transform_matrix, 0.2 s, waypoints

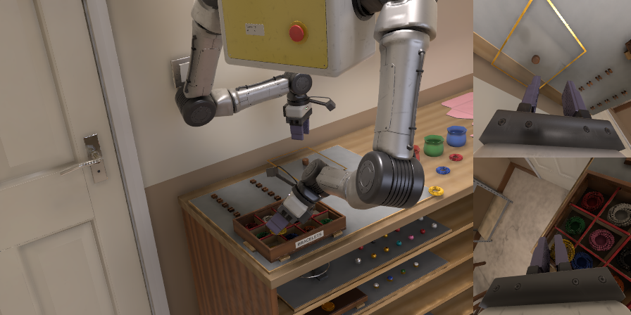R -75 51 88, -46 54 -71, 88 40 -26, 13. L 329 234 150, 0 0 -100, -98 -21 0, 40. Base. Camera -1022 -697 864, 67 60 -43, 63 -77 -11
right matrix: -0.143 0.879 -0.456 -0.075 0.739 0.401 0.542 0.051 0.659 -0.259 -0.707 0.088; gripper: 0.013
left matrix: 0.213 -0.977 -0.004 0.329 -0.977 -0.213 0.001 0.234 -0.001 0.003 -1.000 0.150; gripper: 0.040
base: 0.000 0.000 0.000

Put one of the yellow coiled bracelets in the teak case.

right matrix: -0.137 0.875 -0.464 -0.089 0.742 0.401 0.537 0.055 0.656 -0.271 -0.704 0.088; gripper: 0.008
left matrix: 0.213 -0.977 -0.003 0.329 -0.977 -0.213 0.000 0.234 -0.001 0.003 -1.000 0.150
